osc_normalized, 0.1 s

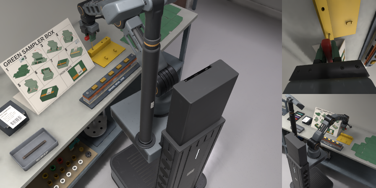R 614 45 131, -1 0 -100, -96 -27 1, 17. Base. Camera -544 569 1168, 50 -38 -77, -59 -81 2

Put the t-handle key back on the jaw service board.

[0.001, 0.000, -0.037, 0.000, 0.000, 0.000, 1.00, 0.000, 0.000, 0.000]
